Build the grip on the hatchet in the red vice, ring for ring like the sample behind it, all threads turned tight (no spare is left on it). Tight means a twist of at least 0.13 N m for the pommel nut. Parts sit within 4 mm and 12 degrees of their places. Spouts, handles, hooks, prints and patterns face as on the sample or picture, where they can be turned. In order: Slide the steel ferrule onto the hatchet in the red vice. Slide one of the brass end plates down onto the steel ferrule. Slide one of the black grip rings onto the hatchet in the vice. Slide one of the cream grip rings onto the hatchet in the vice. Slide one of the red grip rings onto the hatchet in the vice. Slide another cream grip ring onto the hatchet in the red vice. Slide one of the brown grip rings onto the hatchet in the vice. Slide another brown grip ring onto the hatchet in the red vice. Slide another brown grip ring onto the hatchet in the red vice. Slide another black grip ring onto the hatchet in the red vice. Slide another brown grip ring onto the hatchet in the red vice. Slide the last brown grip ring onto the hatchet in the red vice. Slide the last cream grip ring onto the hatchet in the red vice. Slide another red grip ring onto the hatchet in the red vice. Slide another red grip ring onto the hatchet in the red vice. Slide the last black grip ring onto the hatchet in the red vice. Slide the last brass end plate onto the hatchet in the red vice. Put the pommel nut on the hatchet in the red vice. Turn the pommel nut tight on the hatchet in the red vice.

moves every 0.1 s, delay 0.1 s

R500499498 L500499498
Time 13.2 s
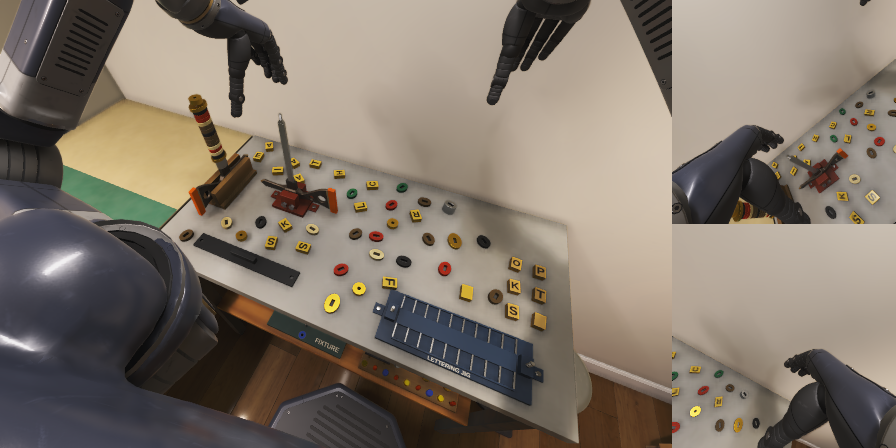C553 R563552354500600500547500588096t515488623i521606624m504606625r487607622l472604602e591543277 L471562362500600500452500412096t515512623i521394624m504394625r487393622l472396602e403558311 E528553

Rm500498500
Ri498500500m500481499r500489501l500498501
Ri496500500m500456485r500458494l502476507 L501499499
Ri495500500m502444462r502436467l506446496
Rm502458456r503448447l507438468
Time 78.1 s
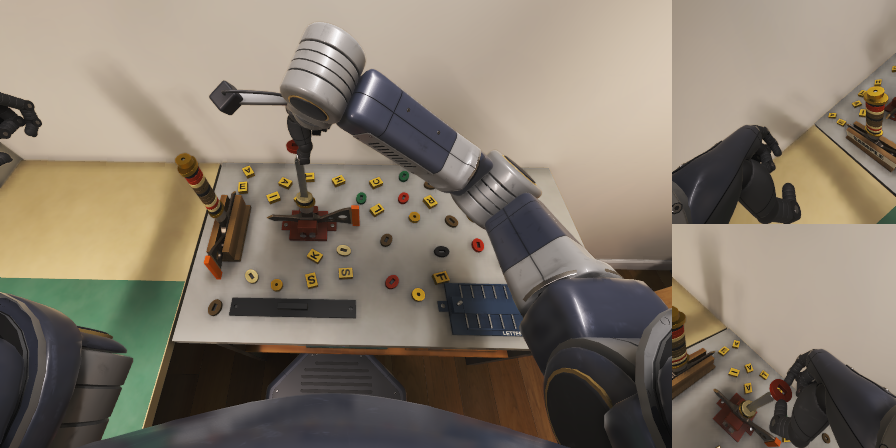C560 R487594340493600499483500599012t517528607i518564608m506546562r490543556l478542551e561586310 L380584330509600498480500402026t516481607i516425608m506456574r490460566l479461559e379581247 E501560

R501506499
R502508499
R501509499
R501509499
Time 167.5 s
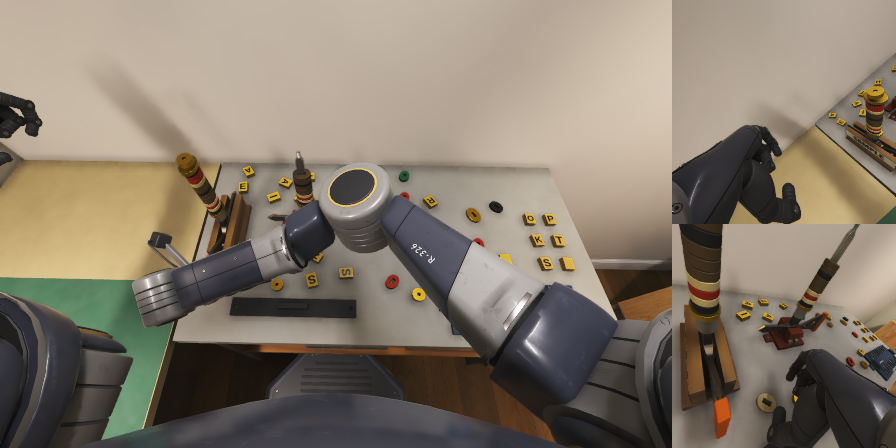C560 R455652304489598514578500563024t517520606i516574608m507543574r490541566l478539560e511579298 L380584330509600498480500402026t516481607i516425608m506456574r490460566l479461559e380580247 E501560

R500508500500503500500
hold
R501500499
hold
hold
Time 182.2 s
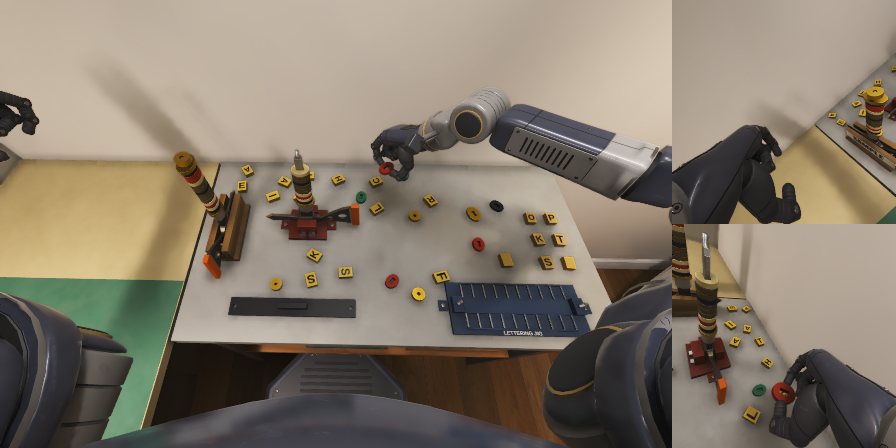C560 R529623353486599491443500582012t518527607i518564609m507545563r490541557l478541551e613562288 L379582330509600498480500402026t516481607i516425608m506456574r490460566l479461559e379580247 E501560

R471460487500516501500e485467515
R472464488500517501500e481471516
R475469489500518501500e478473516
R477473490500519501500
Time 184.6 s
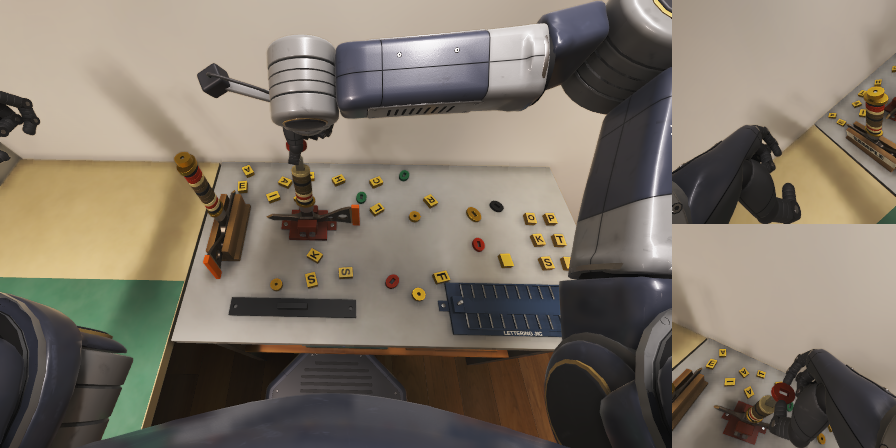C560 R486594339483599502512500599012t517527607i519564609m507545563r490543556l478542551e570534312 L380583330509600498480500402026t516481607i516425608m506456574r490460566l479461559e379580247 E501560

R502508499
R502509499
R501509499e498502501
R501510499
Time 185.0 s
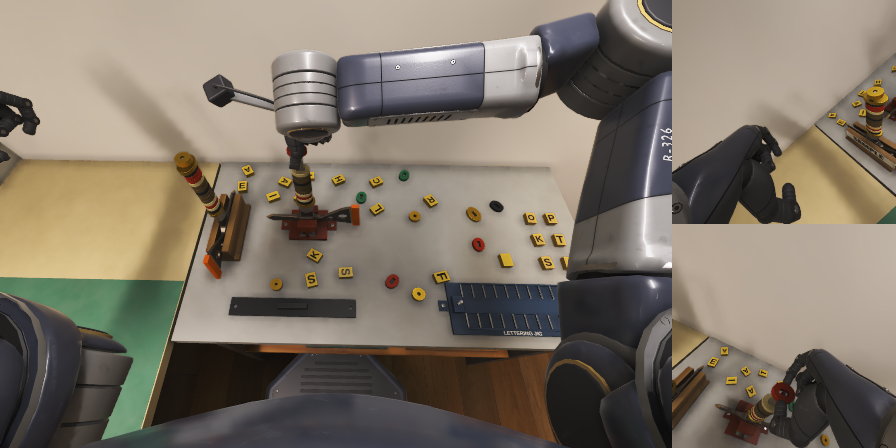C560 R486597340483598502511500599012t517527607i519564609m507545563r490543556l478542551e570537312 L380583330509600499480500402026t516481607i516425608m506456574r490460566l479461559e379580247 E501560

R501513499
R502518499500500501500i500493497
R502523499500500502500t499504499i500492497
R501516500t499503498i500493497
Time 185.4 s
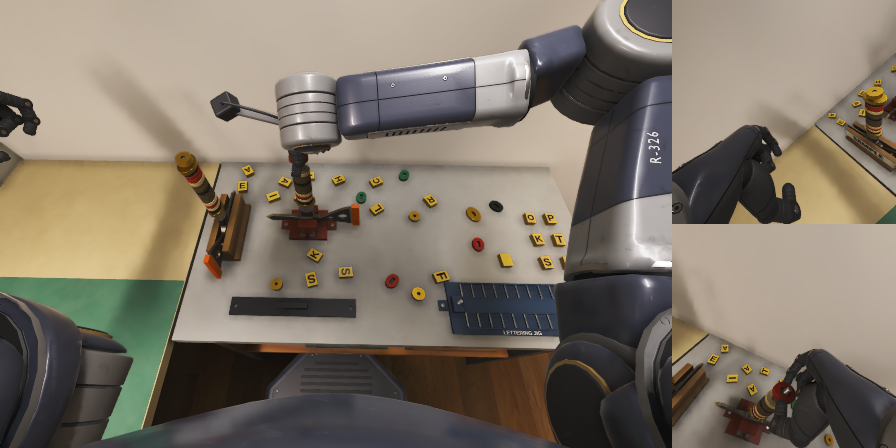C560 R486603340482598502511500599012t517528607i518564608m507545563r490543556l478542551e570539313 L380583330509600499480500402026t516481607i516425608m506456574r490460566l479461559e379580247 E501560

R501508499
R501503499
hold
hold
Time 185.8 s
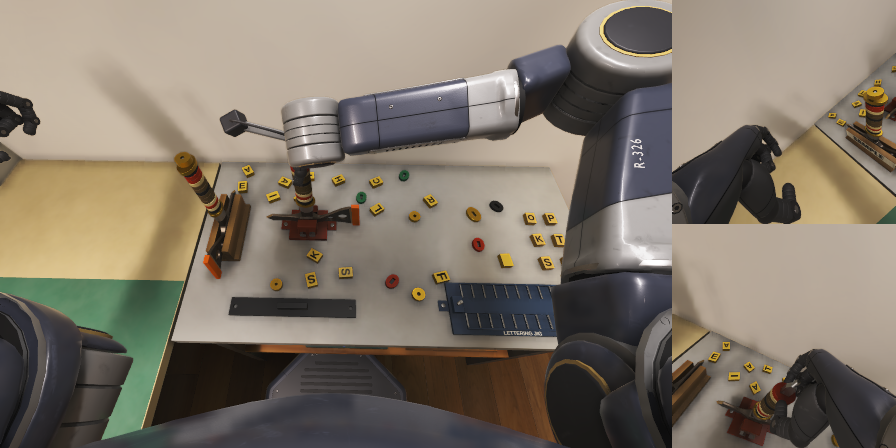C560 R485608340481598502511500599012t517528607i518564608m507545563r490543556l478542551e570543314 L380583330509600499480500402026t516481607i516425608m506456574r490460566l479461559e379580247 E501560

R502499499t500502499i501495498e500496499
R505499499t500501499i500498499
R513499498t500499500i500501500
R524497497500499500500t499498500i500502500
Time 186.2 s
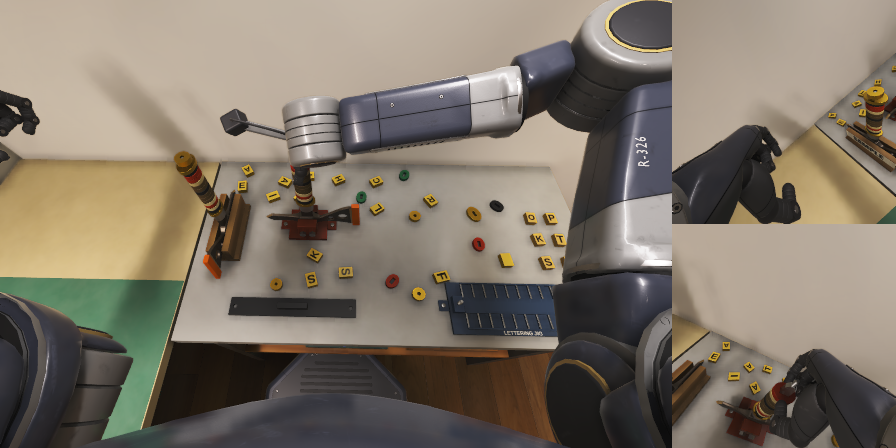C560 R486607339480598502511500599012t518527607i517564608m507545563r490543556l478542551e570541313 L380582330509600498480500402026t516481607i516425608m506456574r490460566l479461559e379580247 E501560

R538493496500495499500t498496501i499503500e539492487
R547492494500490499500t499492500i499509500m500499504r500499502l500499501e551490478
R550501492500486498500t499494499m500498507r500498506l501498505e558494471
R549511491500483498500m500498507r500499504l500499504e556502466
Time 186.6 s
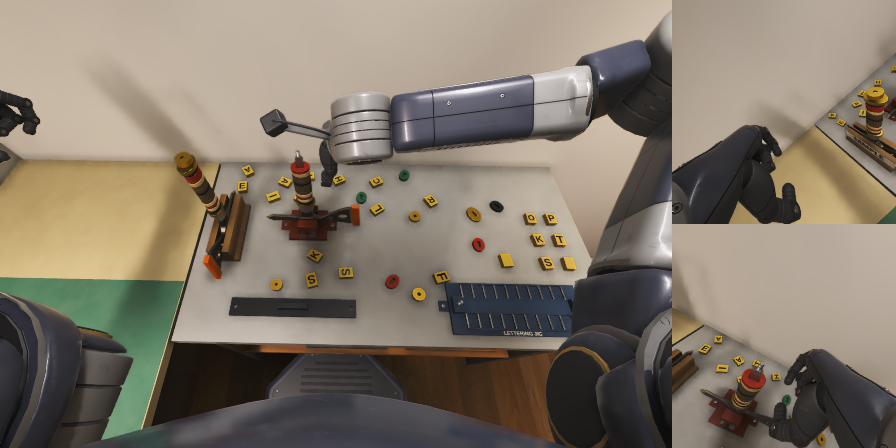C560 R501606338482598501503500600019t516523608i517568608m507544563r490543556l478542551e587539307 L380583330509600499480500402026t516481607i516425608m506456574r490460566l479461559e379580247 E501560

R549515492500482498500i500502499m500500506r500497504l500499503e553504461
R549517492500483498500m500501505r500498504l501498503e549505457
R549519489500483498500l501498503e546517453
R546521485500483498500
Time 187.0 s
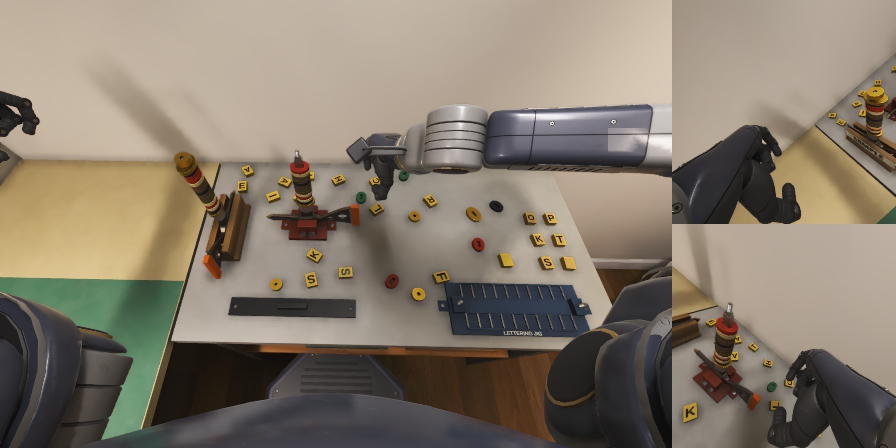C560 R522612334485599497477500597024t516519606i517574607m507543572r490540562l478539556e610540290 L379583330509600499480500402026t516481607i516425608m506456574r490460566l479461559e379580247 E501560

R538526479501484498500r500500502l500500502
R529530472501486498500
R516533465501489498500r500501501l500501501
R504535462501492498500r500501501
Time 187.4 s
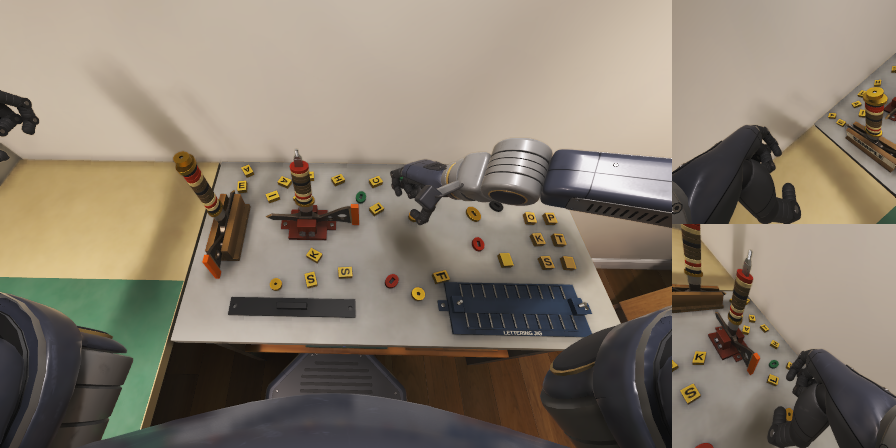C560 R538623325489599494455500589025t516519606i517574607m507544574r490539565l479538559e623545271 L379582330509600499480500402026t516481607i516425608m506456574r490460566l479461559e378580247 E501560

R496537462501494498500
R494538464501495498500
R494539469501494498500e500542485
R495539476501493498500e497534489
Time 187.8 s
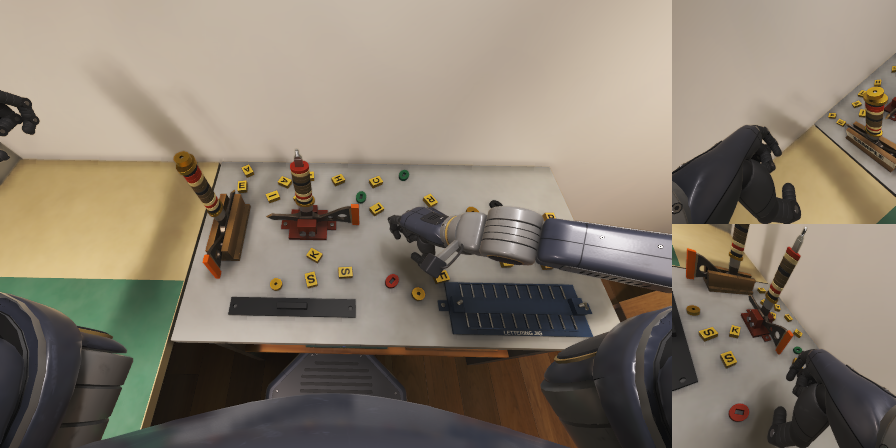C560 R538639309492600495446500584025t516519606i517574607m507544574r490540566l478539559e627564262 L379582330509600498480500402026t516481607i516425608m506456574r490460566l479461559e379580247 E501560

R497532486501494498500e497523495
R500521495501496499500
R501511499
R501504499
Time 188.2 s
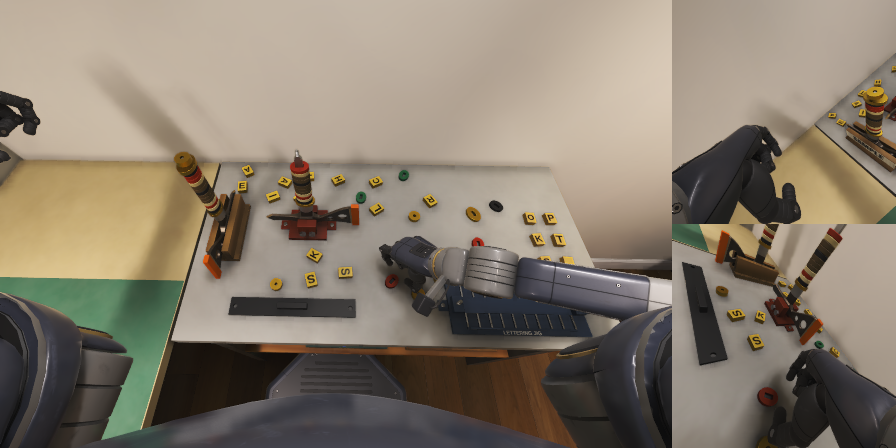C560 R537653303494600496439500579025t516519606i517574607m507544574r490540566l478539559e625575259 L379583330509600498480500402026t516481607i516425608m506456574r490460566l479461559e379580247 E501560

hold
hold
R499504498
R497510497
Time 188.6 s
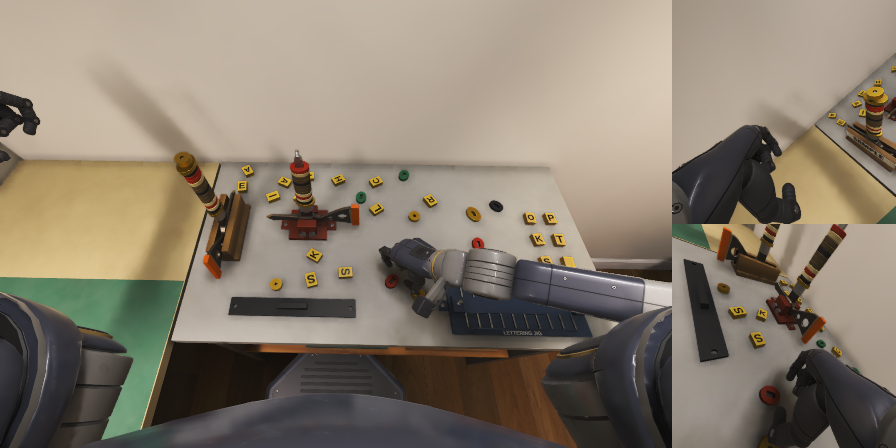C560 R537655303494600496439500579025t516519606i517574607m507544574r490540566l478539559e625576258 L379583330509600499480500402026t516481607i516425608m506456574r490460566l479461559e379580247 E501560

R497515497
R498517497
R499515498
R500511498
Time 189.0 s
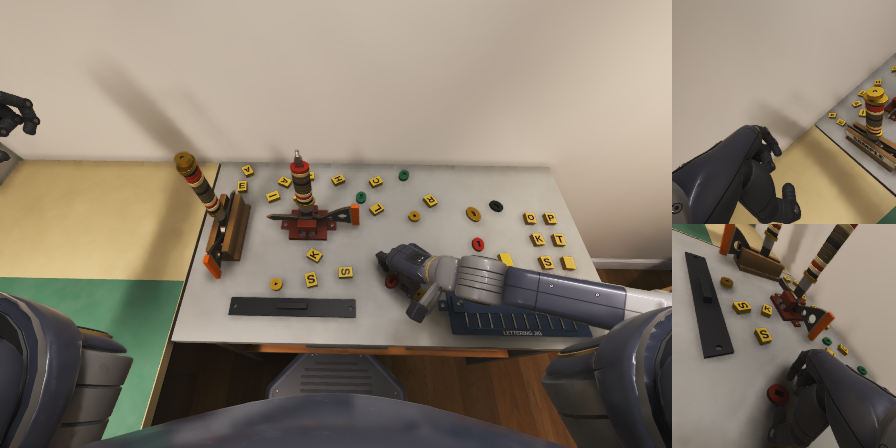C560 R535661302494600496439500579025t516519606i517574607m507544574r490540566l478539559e624582257 L379583330509600498480500402026t516481607i516425608m506456574r490460566l479461559e379580247 E501560

hold
R501501499500499500500
Rt501500500
Ri500500501
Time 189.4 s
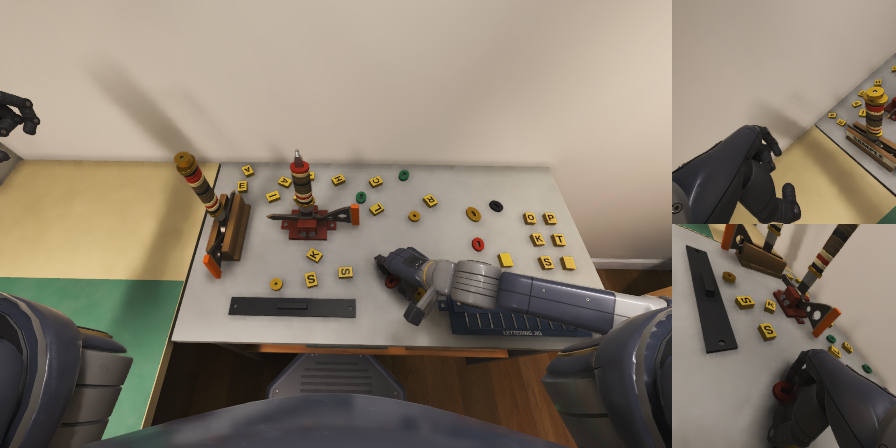C560 R535663302494600496438500579025t516519606i517574607m507544574r490540566l478539559e623584256 L379583330509600499480500402026t516481607i516425608m506456574r490460566l479461559e379580248 E501560

Rt501504501i500496501
Rt500504500
Ri500495500
Ri501495500
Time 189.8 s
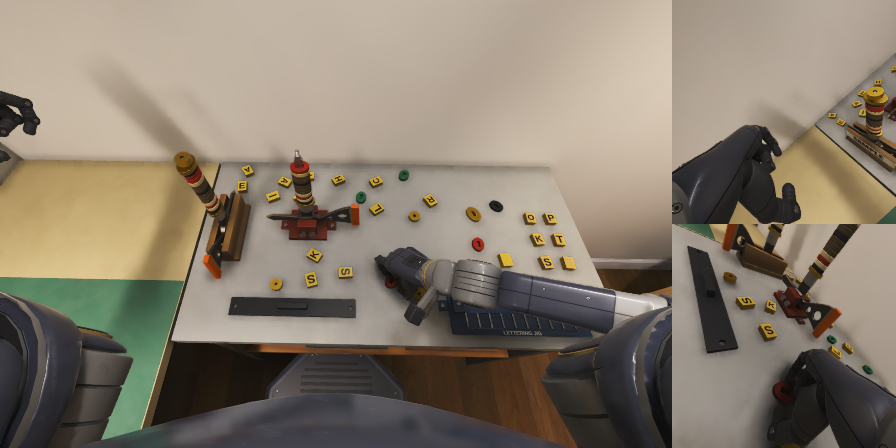C560 R535663302494600496438500578021t517522607i517571608m507544574r490540566l478539559e623584257 L379583330509600499480500402026t516481607i516425608m506456574r490460566l479461559e379580247 E501560

Rt500503500i500495500
Ri501495500
Rt501503500i501495500
Rt501503500i501495500
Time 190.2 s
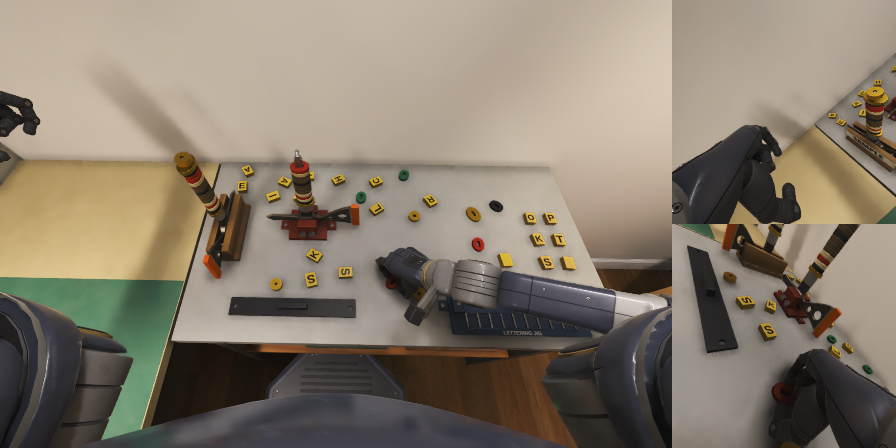C560 R535663302494600496438500578015t517525606i517566607m507544574r490540566l478539559e623584257 L379583330509600499480500402026t516481607i516425608m506456574r490460566l479461559e379580247 E501560

Rt500501499i500499499
Rt500505498i500496498m500500498r500500498l501500498
R500501499t500509497i501492496m500500497r500500497
Rm500500497l501501497
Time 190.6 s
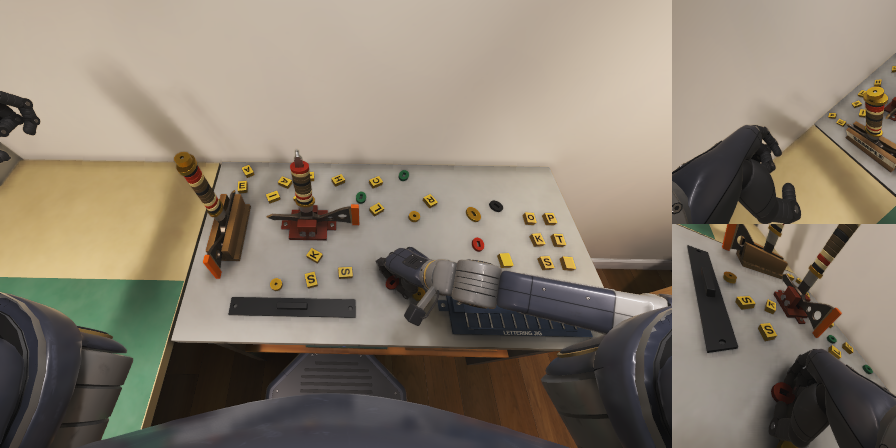C560 R535663301495600496438500578013t517526606i518564607m507544573r490540566l479539559e623584257 L379583330509600498480500402026t516481607i516425608m506456574r490460566l479461559e379580247 E501560

R500499500t501510497i502489496m500500497r500500497
R500494500m500500497r500500497l501500498
R500487500500501500500m500500497l500500498
R500476502500503500500t500509496m500500497r500500497l500500498
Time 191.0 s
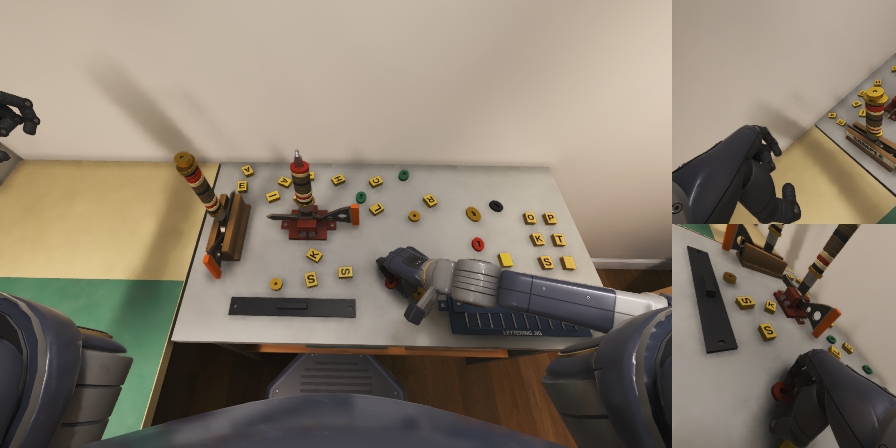C560 R535662302495600496438500578012t518527607i518564608m507544569r490540562l479540556e623583257 L379583330509600498480500402026t516481607i516425608m506456574r490460566l479461559e379580247 E501560

R499467506500504500500
R497463519500505500500i502489494m500500497r500501497l500501498
R494462532500506500500e497479532
R493464538500507500500m500500497r500501498l500501498e492478537
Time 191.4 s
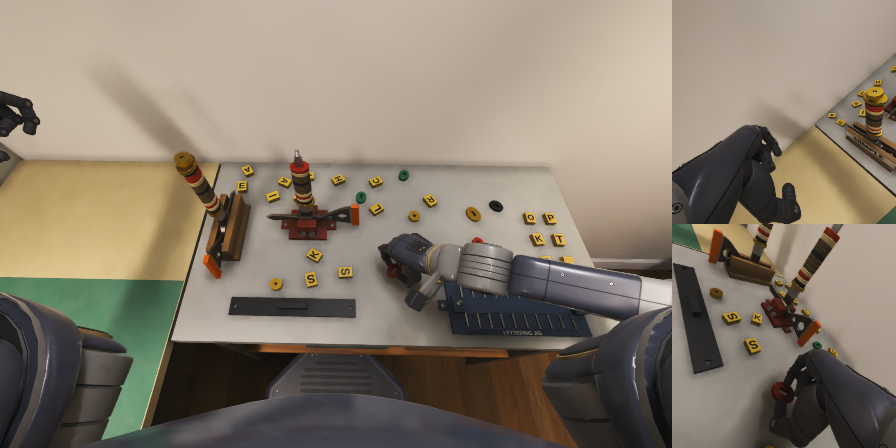C560 R534649306494600496443500582012t518528607i518564608m507544566r490540559l479540553e624577261 L379583330509600499480500402026t516481607i516425608m506456574r490460566l479461559e379580248 E501560

R492465540500507500500e491478535
R491465539501506500500m500501498r499501499l500501499e488478533
R490464538501507500500e486480531
R487462534500509501500e483481530
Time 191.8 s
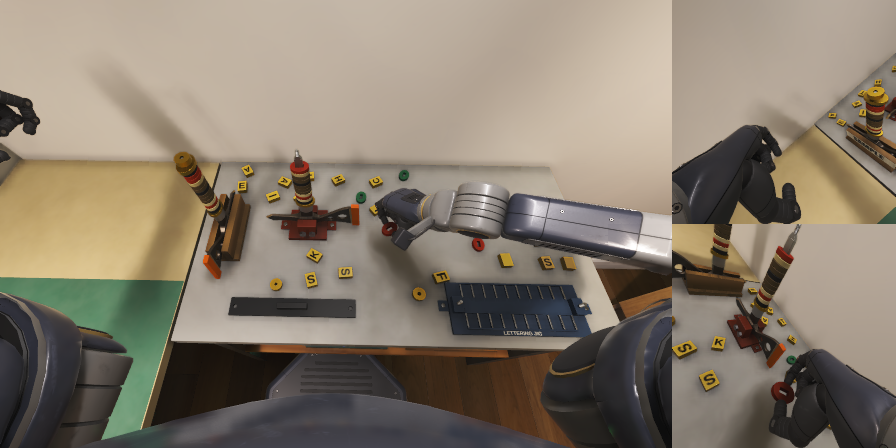C560 R531634323494600496451501587012t518528607i518564608m507544563r490541557l478541551e620567277 L379583330509600498480500402026t516481607i516425608m506456574r490460566l479461559e379580247 E501560

R482460529500512501500t499509496r500501499e481482531
R477458521501514500500e474483534
R473457514501516500500e469481536
R471458507500518500500e462476535
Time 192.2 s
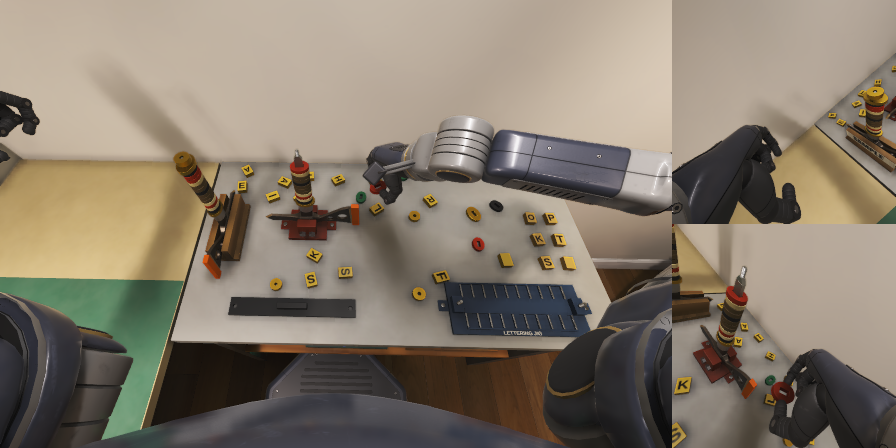C560 R523616337493600497467500594012t518528607i517564608m507545562r490542556l478542551e611558291 L379583330509600498480500402026t516481607i516425608m506456574r490460566l479461559e379580247 E501560

R470460502500518500500
R468463499501519500500
R466466497500519500500
R461475497500517500500e441481524
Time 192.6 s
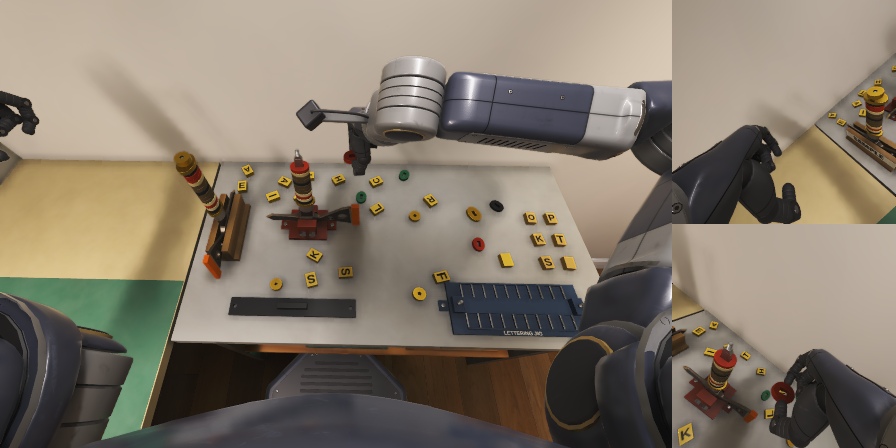C560 R509598339493600500494500600012t517528607i517564608m507545562r490543556l478542551e594548305 L379582330509600499480500402026t516481607i516425608m506456574r490460566l479461559e379580247 E501560

R458485498500516500500e440485519
R466494498500511500500e452493512
R479500498500506500500e470499506
R491501498
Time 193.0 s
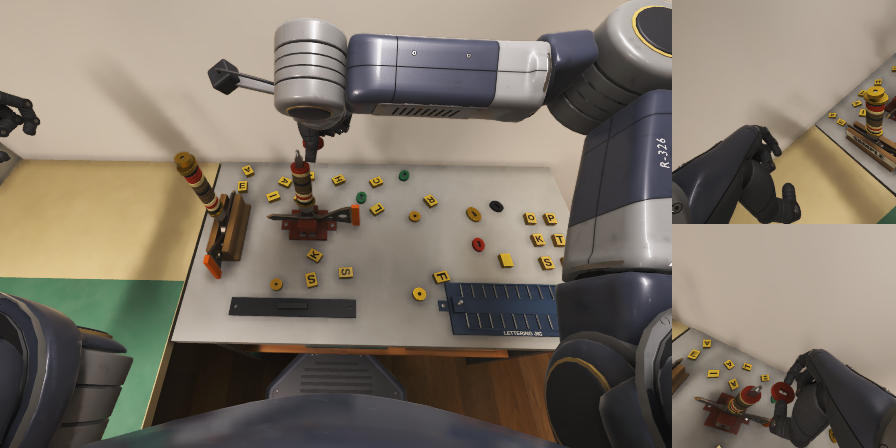C560 R492591338493600501517500599012t517528607i517564608m507545562r490543556l478542551e571542313 L380583330509600498480500402026t516481607i516425608m506456574r490460566l479461559e379580247 E501560

R498501498501501500500
R500500499
hold
hold
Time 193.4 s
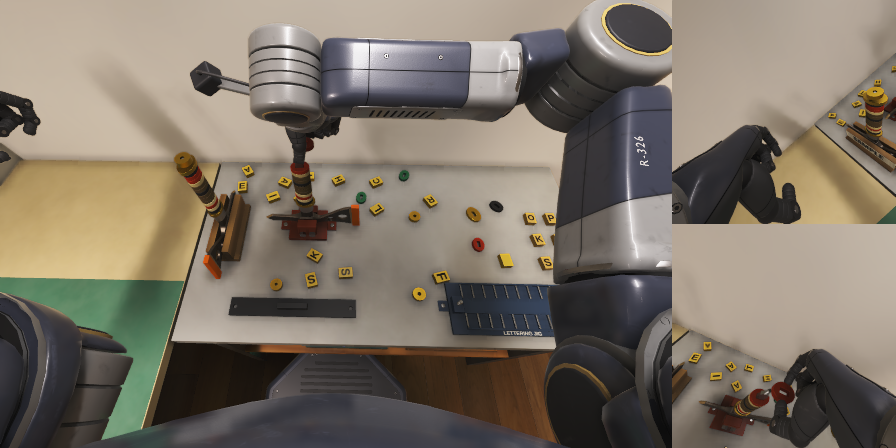C560 R489592338493600502520500598012t517528607i517564608m507545562r490543556l478542551e566542314 L380583330509600499480500402026t516481607i516425608m506456574r490460566l479461559e379580247 E501560

hold
R498501500500497500500
R494503502500495500500
R493504502500495500500
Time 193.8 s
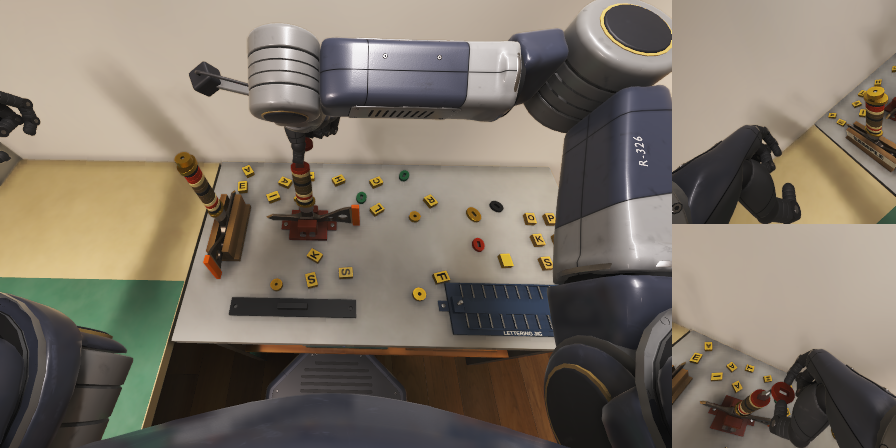C560 R489592338494600502518500598012t517528607i517564608m507545562r490543556l478542551e566542314 L380583330509600498480500402026t516481607i516425608m506456574r490460566l479461559e379580247 E501560

R496504501500495500500
R498503500500496501500
R500504499
R501506499
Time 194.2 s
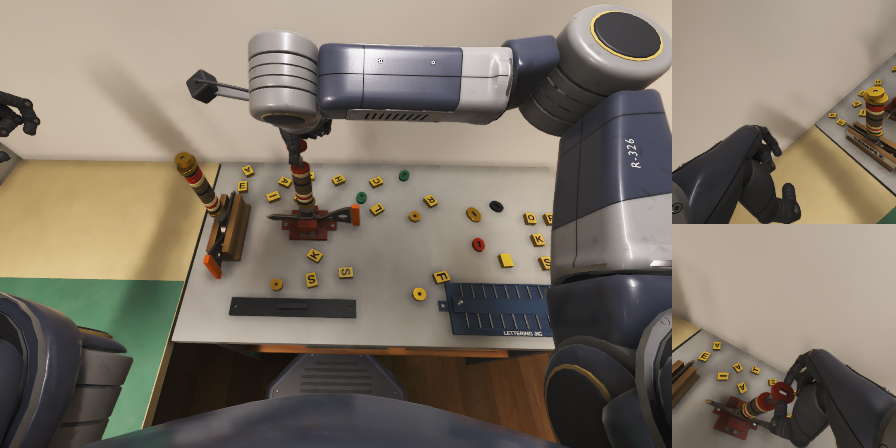C560 R486594339493600501511500599012t517528607i517564608m507545562r490543556l478542551e566544315 L380583330509600498480500402026t516481607i516425608m506456574r490460566l479461559e379580247 E501560

R501509499
R501510499
R501511499
R501514499500500502500e503505500
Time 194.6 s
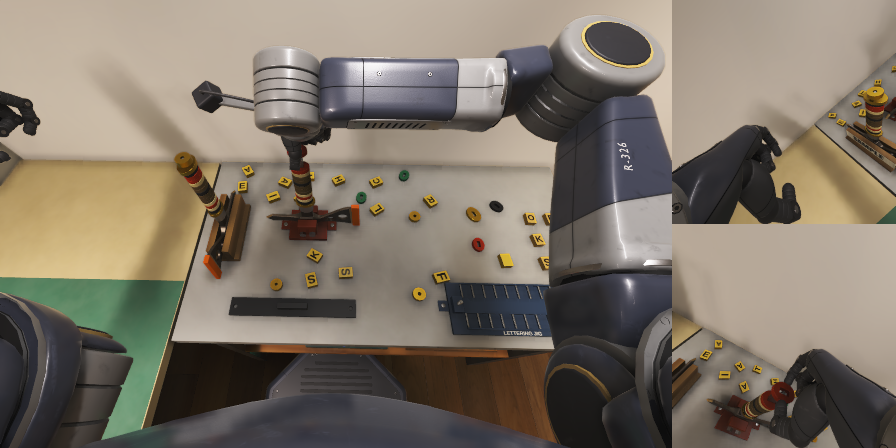C560 R486598340493600501511500599012t517528607i517564608m507545562r490543556l478542551e566546315 L380583330509600499480500402026t516481607i516425608m506456574r490460566l479461559e379580247 E501560

R502517499500500504500
R502518499500500503500
R501510499
R501504499
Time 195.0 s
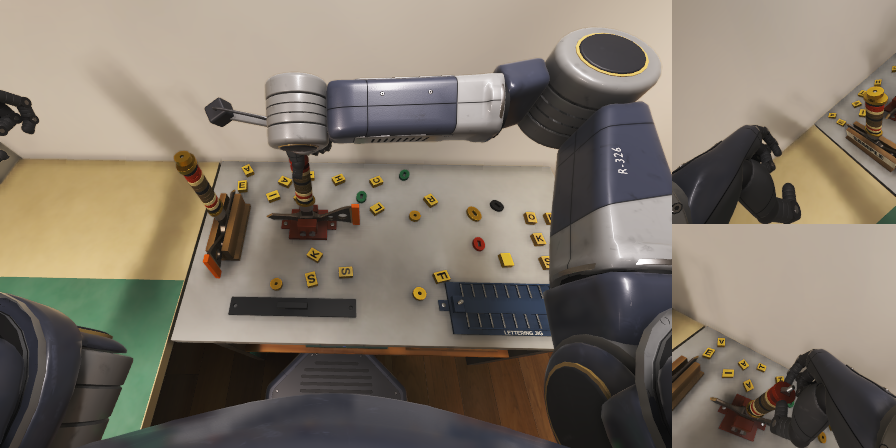C560 R486604339489599501511500599011t517528606i518564607m507545562r490543556l478542551e567549315 L380582330509600498480500402026t516481607i516425608m506456574r490460566l479461559e379580247 E501560

R501501499
hold
hold
hold
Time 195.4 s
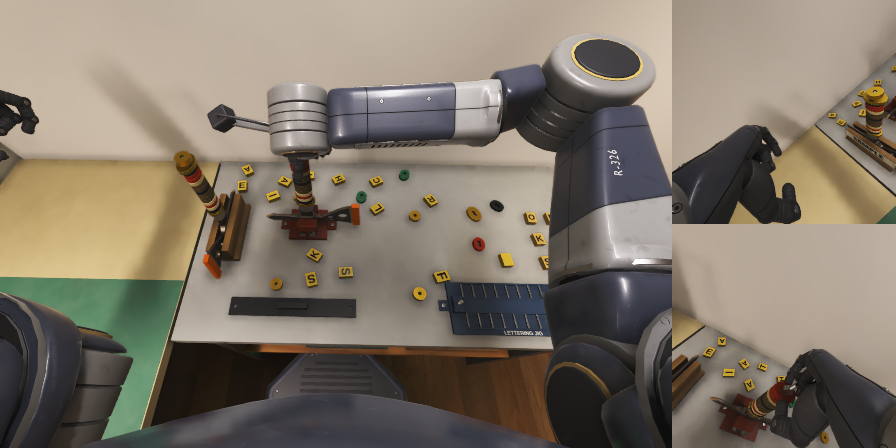C560 R486605339489599501511500599011t517528606i518564607m507545562r490543556l478542551e568550315 L380582330509600499480500402026t516481607i516425608m506456574r490460566l479461559e379580247 E501560

hold
R502499499t500504498i501494498
R505499499t500500499i500499500
R514499498t500498500i500501500
R525497498500501500500t499497500i500502500
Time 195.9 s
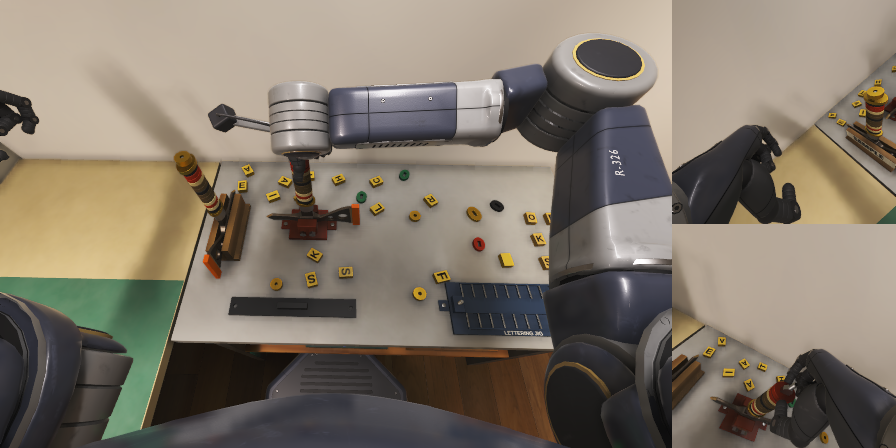C560 R486605339489599501511500599012t517528607i518565608m507545562r490543556l478542551e568550315 L380582330509600498480500402026t516481607i516425608m506456574r490460566l479461559e379580247 E501560

R539494497500504501500t498496500i499504500e535494491
R549493497501506501500t499493501i499508500m500499505r500498503l500500502
R552502500500508501500t500495500i499507500m500498507r500498506l501498505
R551512503500509501500m500499509r500498506l500499503e541507481
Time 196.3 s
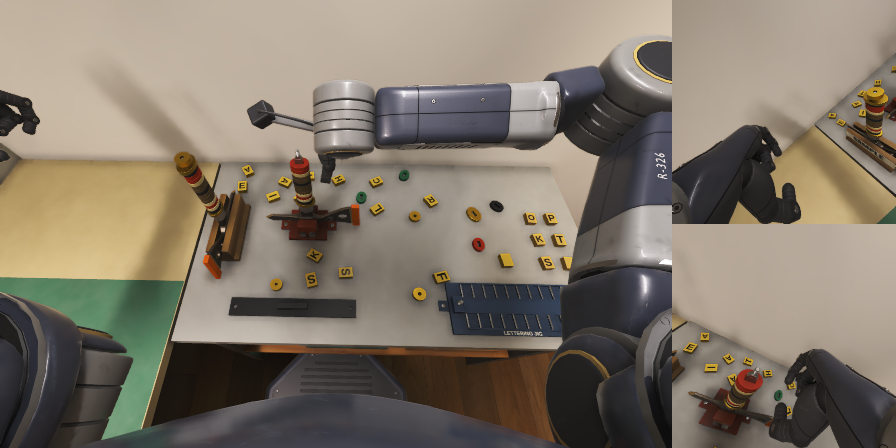C560 R502604339488599502516500599019t516523607i517569608m507545563r490542557l478542552e582549311 L380582330509600499480500402026t516481607i516425608m506456574r490460566l479461559e379580247 E501560

R551518505500509500500r500500503l501498505e538507479
R551519505500509500500m499500504r500500502l500499504e538508476
R551519505500508501500m499500503r500500502e535507473
R552518505500508500500r500500502
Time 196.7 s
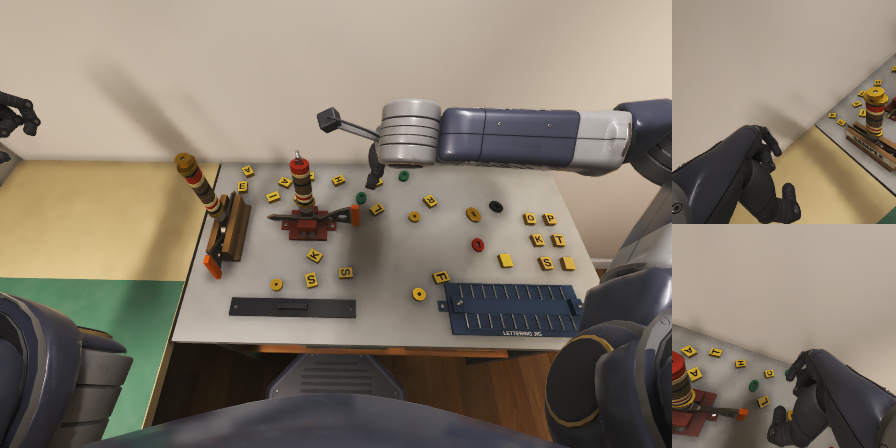C560 R524611341488599504529500596023t517520606i516573608m507543572r490540562l479539557e600553301 L379583330509600498480500402026t516481607i516425608m506456574r490460566l479461559e379580247 E501560

R552518505500509500500r500500502
R551519505501509501500r500500502l501500501e529508468
R551518505501509501500e525507467
R551518505500509500500e522506468
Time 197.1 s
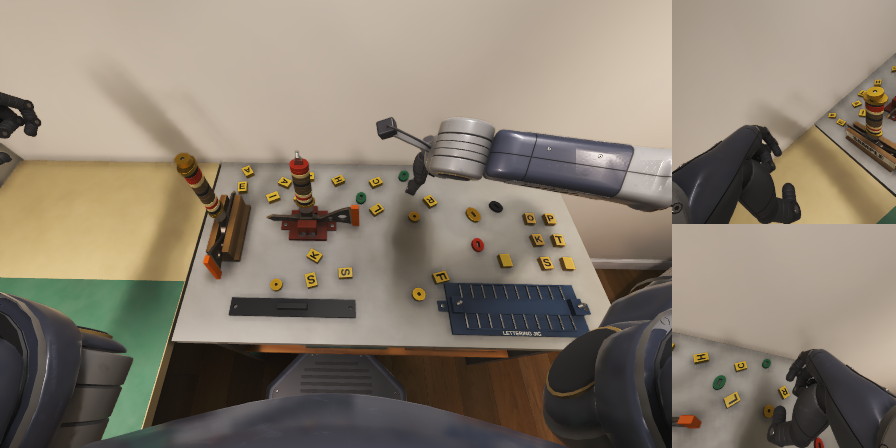C560 R546619343487599506541500591023t517520606i516573608m506543574r490540565l478539559e614556287 L379583330509600499480500402026t516481607i516425608m506456574r490460566l479461559e379580247 E501560

R551518506500509500500e518507470
R551518506501509500500e515505472
R551519505501508500500e513505473
R551518505501509500500e510506476
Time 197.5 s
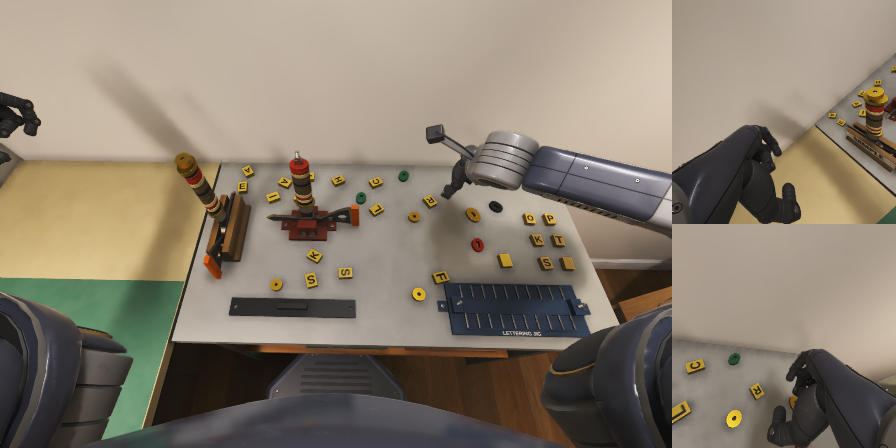C560 R569628346487599508553500585023t517520606i516573608m506543574r490540566l479539560e623559273 L379583330509600499480500402026t516481607i516425608m506456574r490460566l479461559e379580247 E501560

R551518505501509501500e508508477
R551519505500509501500e506510480
R550520505500509500500e504510485
R548523505501509500500e502512489
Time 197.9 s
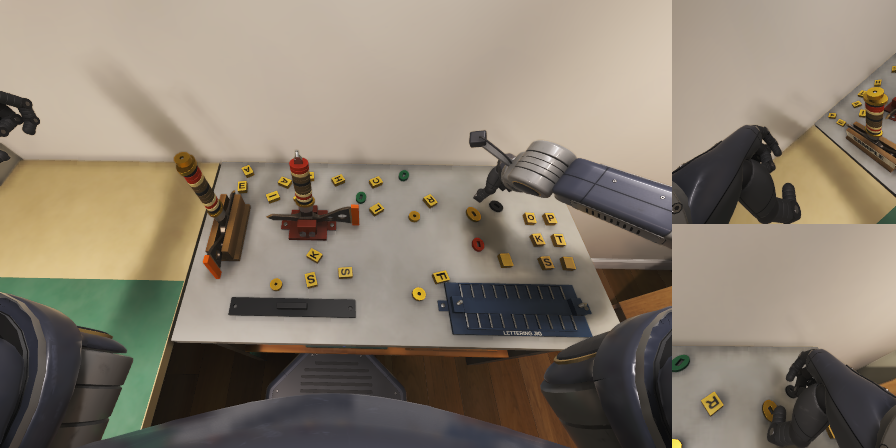C560 R591636349487599510564500577023t517520606i516573608m506543574r490540566l479539560e626562263 L379583330509600499480500402026t516481607i516425608m506456574r490460566l479461559e379580247 E501560

R542529504501510500500e499518495
R533534503501510500500e497521499
R519529501501507500500e496519502
R507520500501504500500e496514503
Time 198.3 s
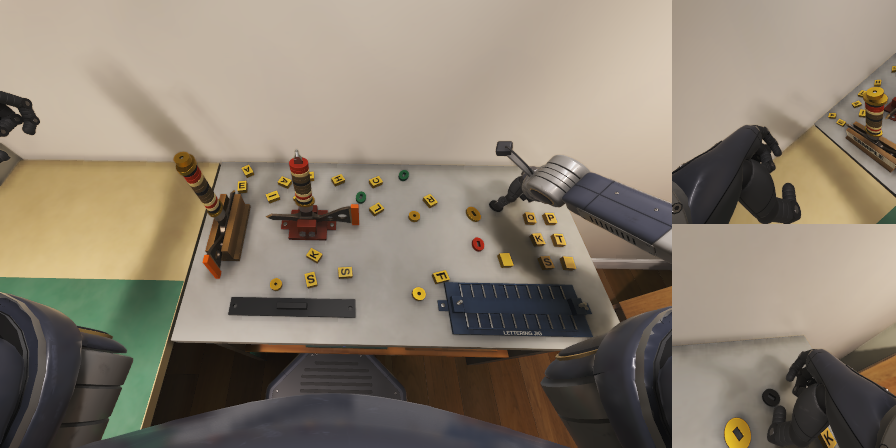C560 R610649351488599513575500567023t517520606i516573608m506543574r490540566l479539560e626569260 L379582330509600499480500402026t516481607i516425608m506456574r490460566l479461559e378580247 E501560

R501510499e497508504
R500503499500501500500e499504501
Re499502502
hold
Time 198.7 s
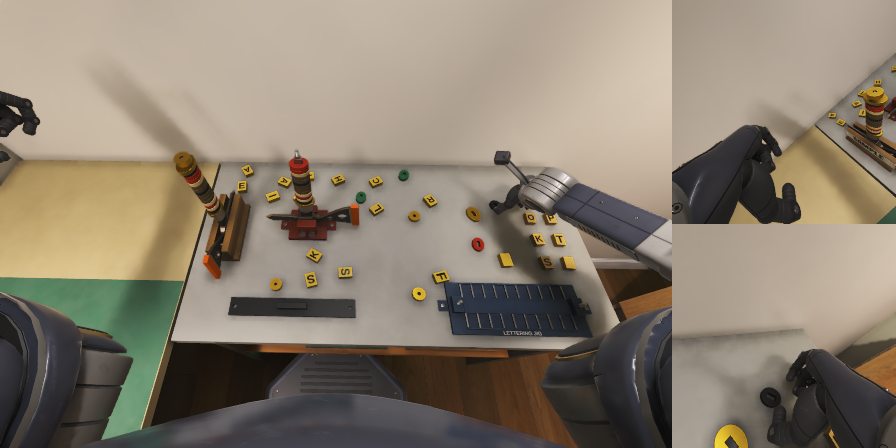C560 R612654351489598513577500564023t517520606i516573608m506543574r490540566l479539560e625573260 L379583330509600498480500402026t516481607i516425608m506456574r490460566l479461559e379580247 E501560

hold
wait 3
R500500500
hold
hold
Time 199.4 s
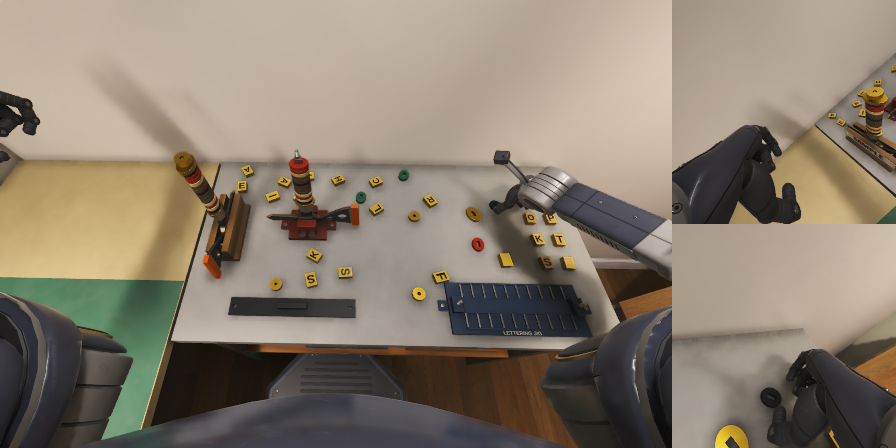C560 R611655352489598513577500564023t517520606i516573608m506543574r490540566l479539560e625573260 L379583330509600499480500402026t516481607i516425608m506456574r490460566l479461559e379580247 E501560

R500499499
hold
R500500499
R499504500
R497510502
R496515503
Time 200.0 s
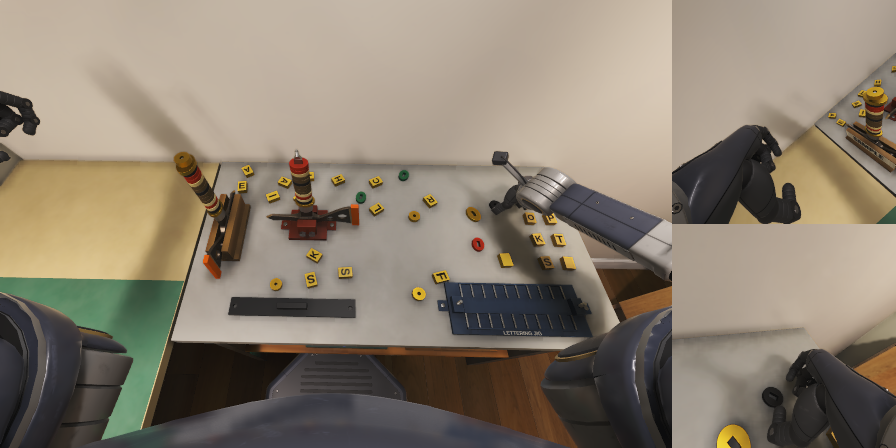C560 R611656352489598513577500564023t517520606i516573608m506543574r490540566l479539560e625574261 L379583330509600499480500402026t516481607i516425608m506456574r490460566l479461559e379580247 E501560

R497517502
R498514501
R499510500
R500505499
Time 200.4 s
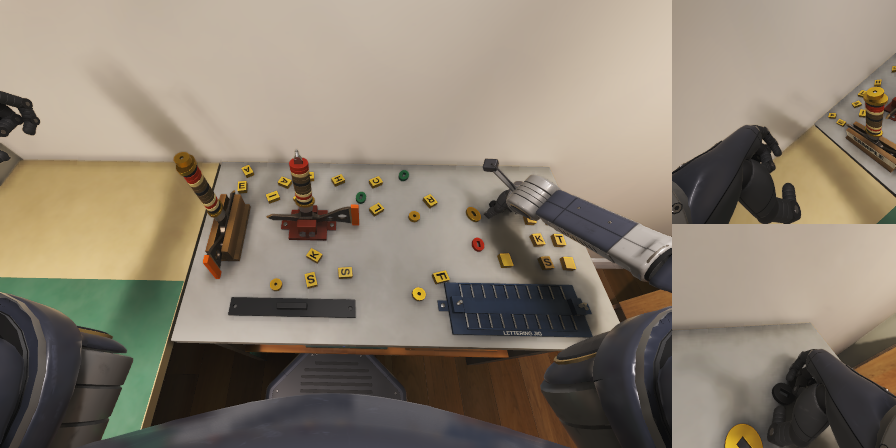C560 R610663353489598513577500564023t517520606i516573608m506543574r490540566l479539560e623579263 L379583330509600498480500402026t516481607i516425608m506456574r490460566l479461559e379580247 E501560

hold
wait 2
Rt500504500i500496500
Rt500505500i500495500
hold
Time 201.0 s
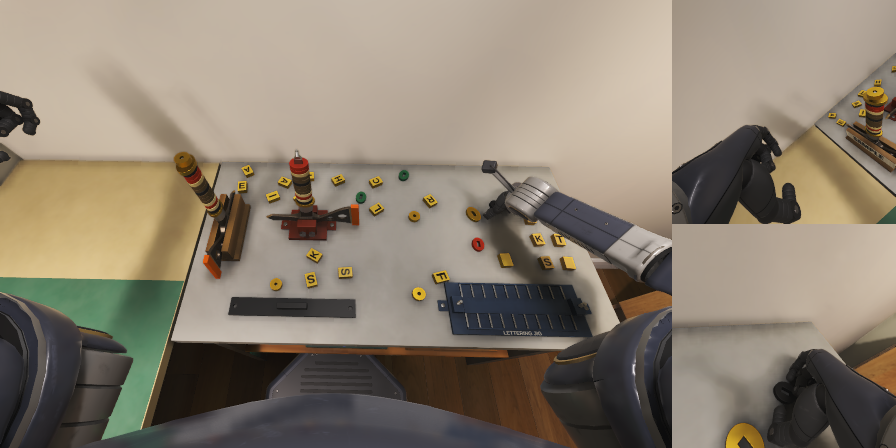C560 R610663353489598513577500564022t517521606i517573608m506543574r490540566l479539560e623580263 L379583330509600499480500402026t516481607i516425608m506456574r490460566l479461559e379580247 E501560

Ri500495500
Rt500502500i500495500
Ri501495500
Rt501503500i501495500
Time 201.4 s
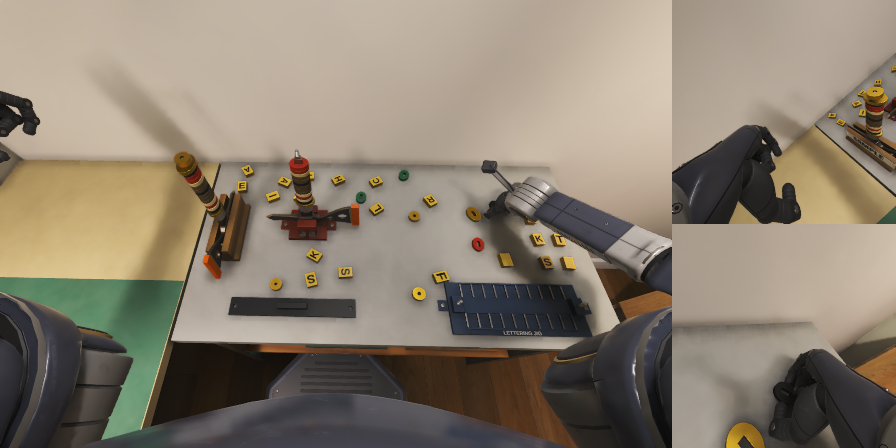C560 R610663353489598513577500564015t517525606i517567608m506543574r490540566l479539560e623580263 L379583330509600499480500402026t516481607i516425608m506456574r490460566l479461559e379580247 E501560

Rt500499500i500499500
Rt500503499i500497498m500500499r500500499l500500499
Rt500507497i501493496m501500497r500500497l500500497
Rt501510497i502491496
